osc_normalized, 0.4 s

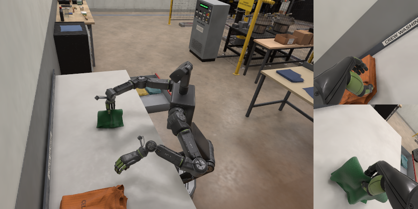R 571 3 941, -10 20 -98, 45 -86 -22, 9, tips 16 41 122, 21 64 126, 4 65 125, -13 60 122, -28 61 109. L 325 518 960, 35 23 -91, -75 -51 -42, 43, tips 15 -18 124, 21 -76 125, 4 -76 125, -12 -76 121, -28 -79 109. Base. Camera 91 1290 2001, 7 -81 -58, -99 -14 8

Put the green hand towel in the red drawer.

[-0.132, -0.212, 0.269, -0.194, -0.103, 0.000, 0.99, 0.000, 0.000, 0.000, 0.000, 0.000, 0.000, 0.000, 0.000, 0.000, 0.000, 0.000, 0.000, 0.000, 0.000, 0.000, 0.000, 0.000, 0.000, 0.000, 0.000, 0.000, 0.09, 0.000, 0.000, 0.000, 0.000, 0.000, 0.000, 0.000, 0.000, 0.000, 0.000, 0.000, 0.000, 0.000, 0.000, 0.000, 0.000, 0.000, 0.000]
